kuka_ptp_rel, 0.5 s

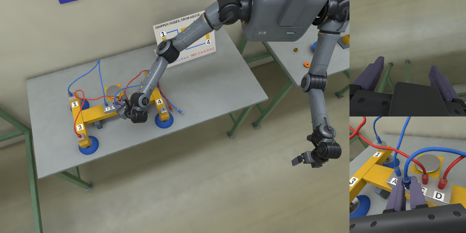R joints 11 53 -4 56 -27 -98 -45, 295 -799 200, -56 -67 -48, -77 64 1, 15. L joints 35 -4 -7 64 4 -99 3, 618 177 179, 0 0 -100, 0 -100 0, 94. Torso joints 577. Base. Camera 911 -497 1335, -43 1 -90, 1 100 1

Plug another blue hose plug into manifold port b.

R: PTP_REL {A1 -2.57, A2 1.90, A3 -0.34, A4 -3.53, A5 0.85, A6 5.81, A7 0.42}
R: GRIP(0.2)
